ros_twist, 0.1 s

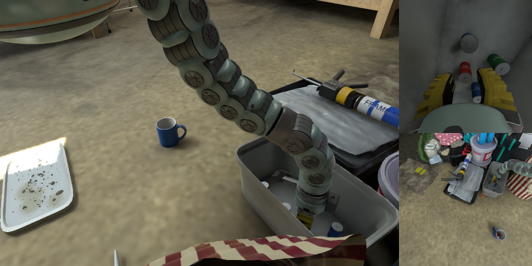R 568 -27 63, 6 0 -100, 30 95 1, 41. Camera 445 -448 658, -25 74 -62, 96 26 -8

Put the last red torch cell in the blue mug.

twist: {linear: {x: -0.002, y: -0.001, z: -0.039}, angular: {x: 0.00, y: 0.00, z: 0.00}}
gripper: {position: 0.002}
